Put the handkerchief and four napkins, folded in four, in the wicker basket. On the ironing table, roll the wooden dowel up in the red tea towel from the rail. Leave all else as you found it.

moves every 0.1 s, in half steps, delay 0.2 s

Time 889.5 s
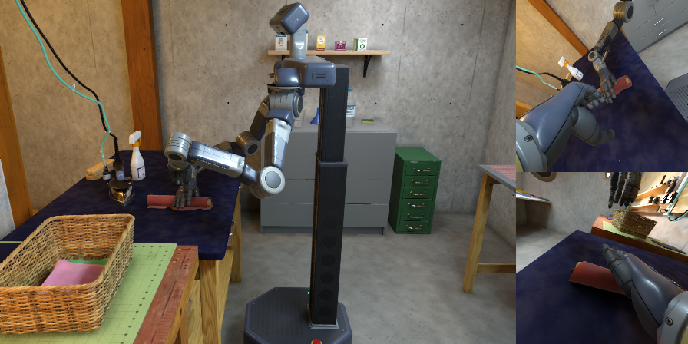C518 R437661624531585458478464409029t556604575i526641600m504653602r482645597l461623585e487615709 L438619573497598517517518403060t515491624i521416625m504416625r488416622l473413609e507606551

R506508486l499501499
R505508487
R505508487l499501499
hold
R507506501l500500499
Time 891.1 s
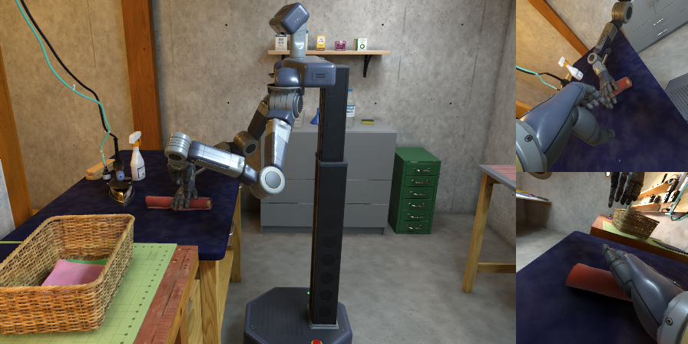C518 R436662619532585459478464409029t556604575i526641600m504653602r482645597l460625581e485614706 L438619573497598517517518403060t515491624i521416625m504416625r488416622l473413609e507606551

R506508499l500499503
R506508495l500499503
R505506491l500500501
R505508491498500496500l500499502
R506508490l500499502
R506508490
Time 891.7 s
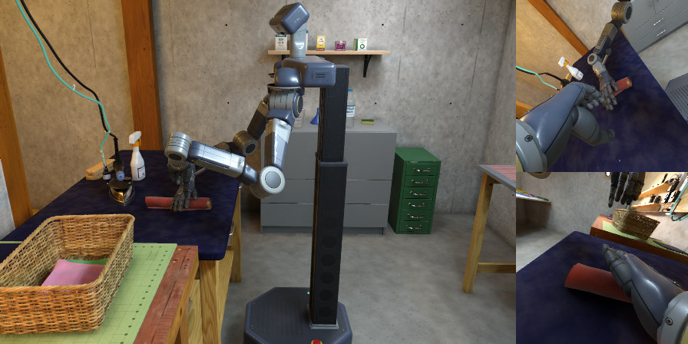C518 R436662617531585458478464409029t556604575i526641600m504653602r482645597l460624583e484613705 L438619573497598517517518403060t515491624i521416625m504416625r488416622l473413609e507606551

R506506490l500499502
R506506490l500499501
R506506490498502496500
R506506490l500501499
R506506490l500501499
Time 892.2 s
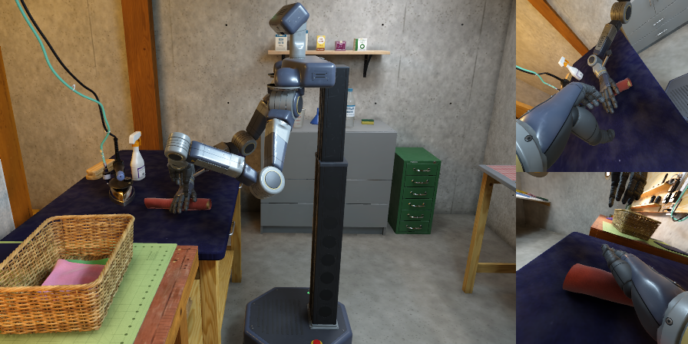C518 R436662613531585458478463410029t556604575i526641600m504653602r482645597l460622586e484613703 L438619573497598517517518403060t515491624i521416625m504416625r488416622l473413609e507606551

R505506491498500496500
R505506493l500500499
Rl500500499
hold
hold
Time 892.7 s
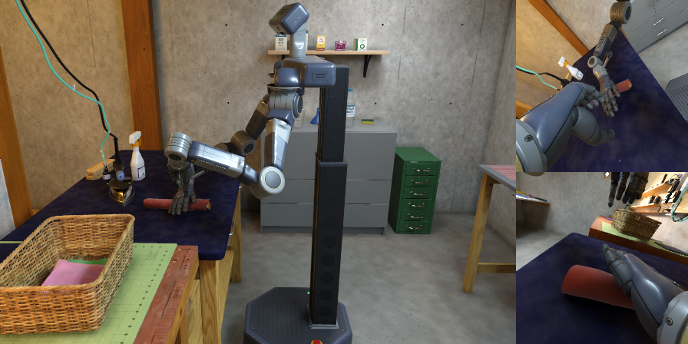C518 R436662610531585457478463410029t556604575i526642600m504653602r482645597l460623585e483612701 L438619573497598517517518403060t515491624i521416625m504416625r488416622l473413609e507606551

Rl500500501
R506504504
R506500504
R506498504
R505496502l500500499
R505492502
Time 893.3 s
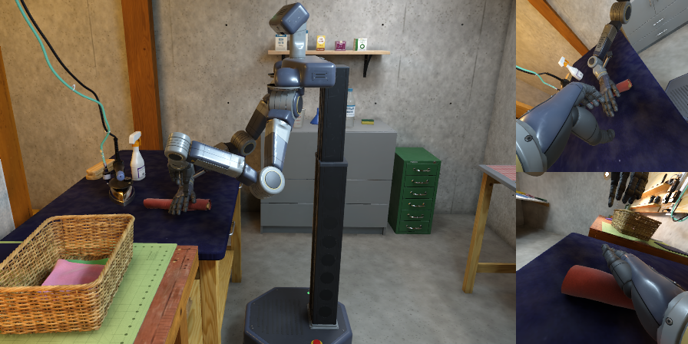C518 R436662610532585457477463410029t556604575i526642600m504653602r482645597l460623585e483612701 L438619573497598518517518403060t515491624i521416625m504416625r488416622l473413609e507606551

R504484503l500500499
R502478504
R502474504
R502470504
R502466504
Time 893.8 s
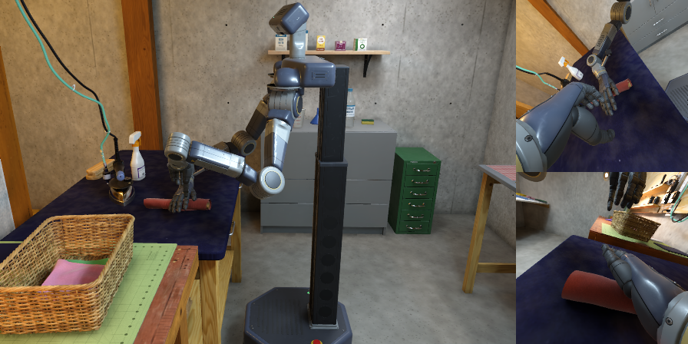C518 R437658611532584457477463410029t556604575i526642599m504653602r482645597l460623585e483612702 L438619573497598517517518403060t515491624i521416625m504416625r488416622l473413609e507606551

R503468505
R505472506504504503500
R506474508505510506500
R507474514506512508500
R508474521508512507500
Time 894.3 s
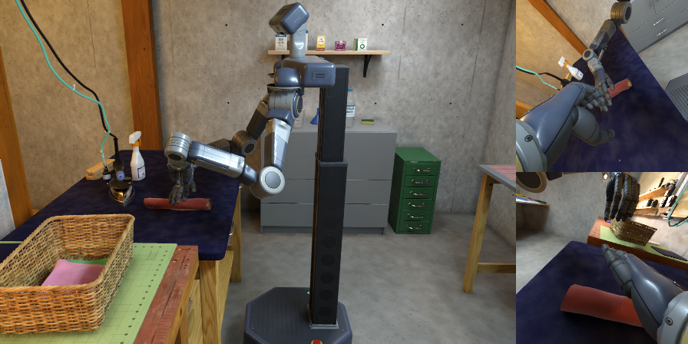C518 R437650611530586458475464410029t556604575i526642599m504653602r482645597l460623585e485614706 L438619573497598518517518403060t515491624i521416625m504416625r488416622l473413609e507606551

R511474526508510507500
R513476531508510507500
R513476536508510507500e526510525
R513476540508510507500e528510524
R516478546507510505500
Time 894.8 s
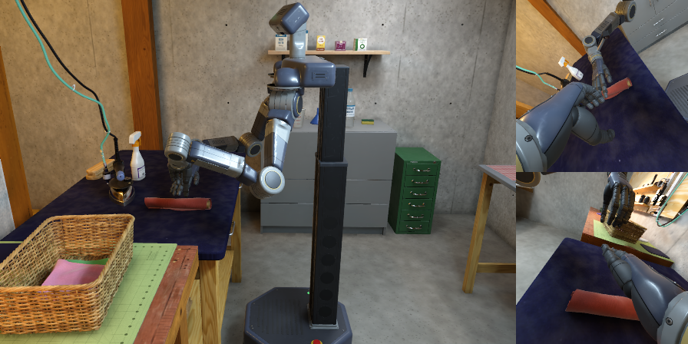C518 R439644618519590462468469411029t556604575i526642599m504653602r482645597l460623585e493618713 L438619573497598518517518403060t515491624i521416625m504416625r488416622l473413609e507606551

R518480551507510505500
R518480556508512507500
R519480557510510506500
R521480561510510506500
R521480565508510507500
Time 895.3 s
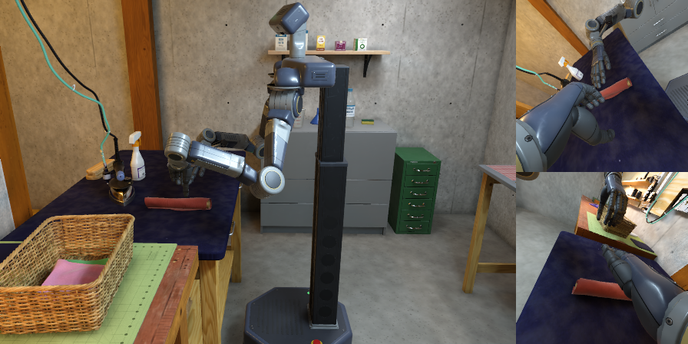C518 R442638632509594467460473413029t556604575i526642599m504653602r482645597l460623585e506622716 L438619573497598518517518403060t515491624i521416625m504416625r488416622l473413609e507606551

R523482569508510507500
R525484573510510506500
R525484577510510506500
R524484575507510505500
R516492546506504504500
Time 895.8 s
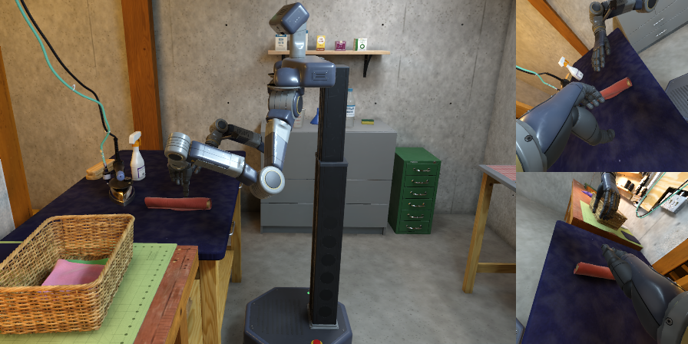C518 R448633651499597474452477415029t556604575i526642599m504653602r482645597l460623585e523626711 L438619573497598518517518403060t515491624i521416625m504416625r488416622l473413609e507606551

R506498517503500501500
hold
hold
Ri501502497
hold
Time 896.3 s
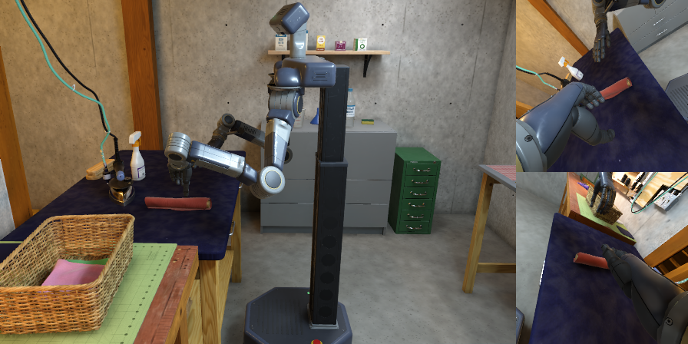C518 R450631659496597477450478416029t556604575i526642599m504653602r482645597l460623585e527626708 L438619573497598517517518403060t515491624i521416625m504416625r488416622l473413609e507606551

R503500501
hold
hold
Ri500502497
hold
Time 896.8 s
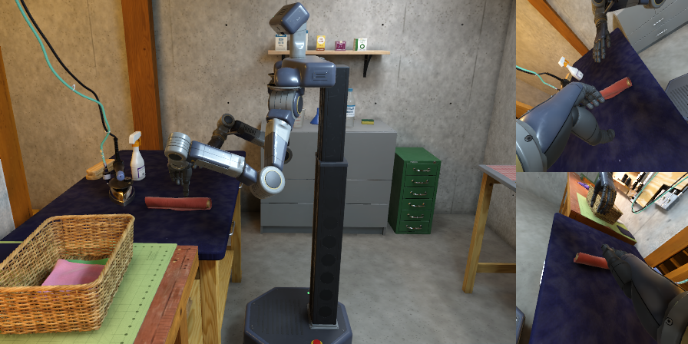C518 R450632659496597477450478416029t556604575i527641600m504653602r482645597l460623585e527626708 L438619573497598517517518403060t515491624i521416625m504416625r488416622l473413609e507606551

hold
hold
hold
hold
hold
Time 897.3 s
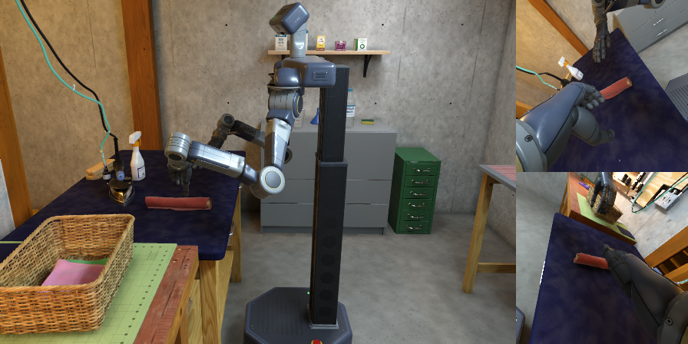C518 R450632659496597477450478416029t556604575i527641600m504653602r482645597l460623585e527626708 L438619573497598517517518403060t515491624i521416625m504416625r488416622l473413609e507606551

hold
hold
hold
hold
hold
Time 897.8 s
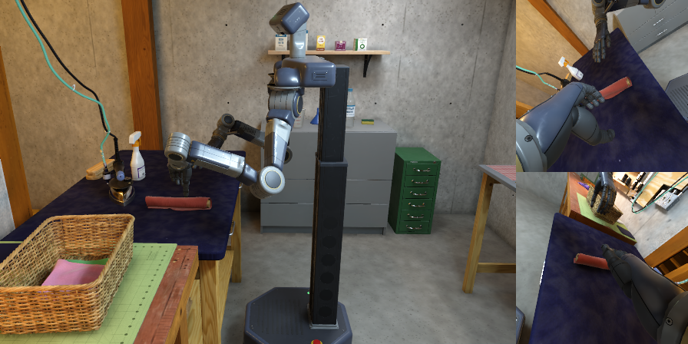C518 R450632659496597477450478416029t556604575i527641600m504653602r482645597l460623585e527626708 L438619573497598517517518403060t515491624i521416625m504416625r488416622l473413609e507606551

hold
hold
hold
hold
hold
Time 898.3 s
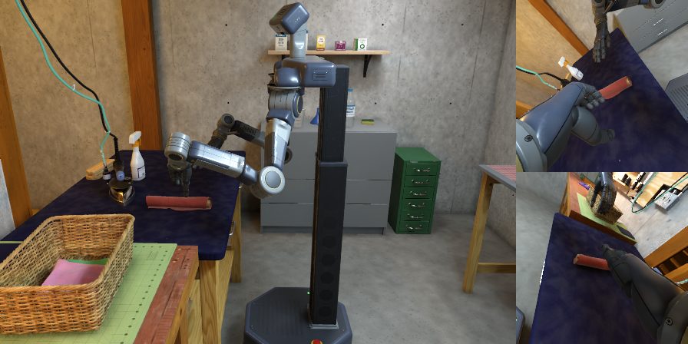C518 R450632659496597477450478416029t556604575i527641600m504653602r482645597l460623585e527626708 L438619573497598517517518403060t515491624i521416625m504416625r488416622l473413609e507606551

hold
hold
hold
hold
hold
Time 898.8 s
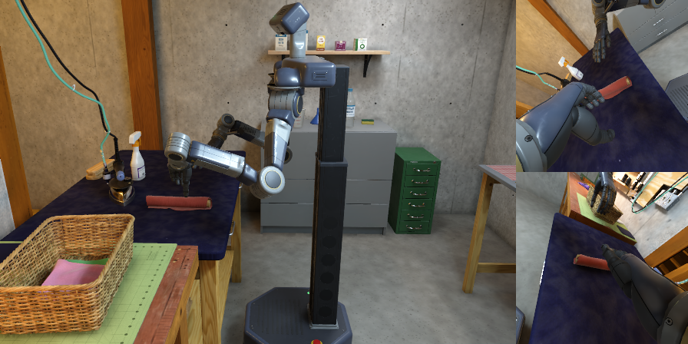C518 R450632659496597477450478416029t556604575i527641600m504653602r482645597l460623585e527626708 L438619573497598517517518403060t515491624i521416625m504416625r488416622l473413609e507606551

hold
hold
hold
hold
hold
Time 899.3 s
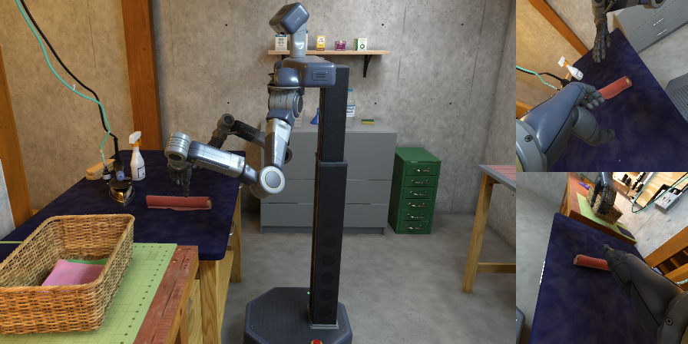C518 R450632659496597477450478416029t556604575i527641600m504653602r482645597l460623585e527626708 L438619573497598517517518403060t515491624i521416625m504416625r488416622l473413609e507606551

hold
hold
hold
hold
hold
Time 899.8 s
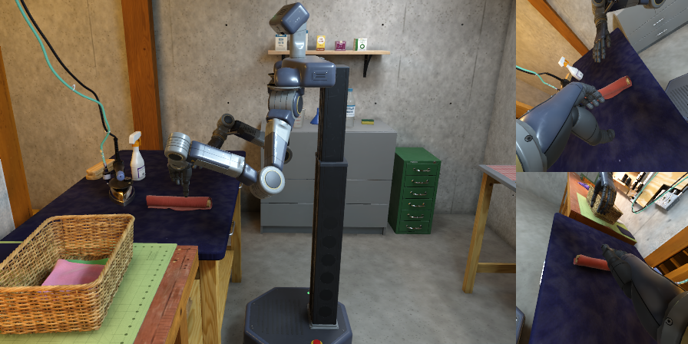C518 R450632659496597477450478416029t556604575i527641600m504653602r482645597l460623585e527626708 L438619573497598517517518403060t515491624i521416625m504416625r488416622l473413609e507606551

hold
hold
hold
hold
hold
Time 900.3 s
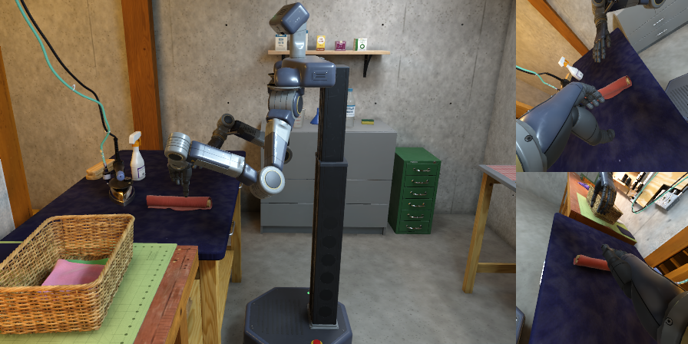C518 R450632659496597477450478416029t556604575i527641600m504653602r482645597l460623585e527626708 L438619573497598517517518403060t515491624i521416625m504416625r488416622l473413609e507606551

hold
hold
hold
hold
hold
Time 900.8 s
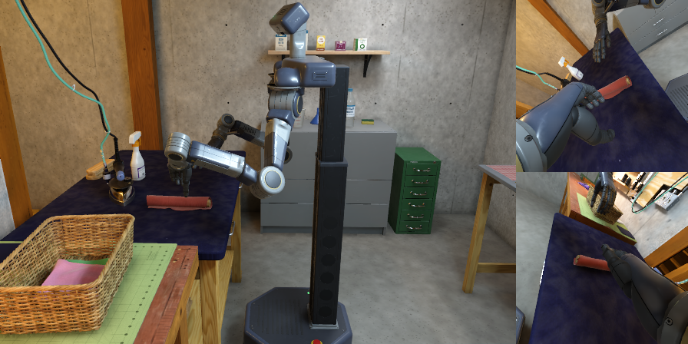C518 R450632659496597477450478416029t556604575i527641600m504653602r482645597l460623585e527626708 L438619573497598517517518403060t515491624i521416625m504416625r488416622l473413609e507606551

hold
hold
hold
hold
hold
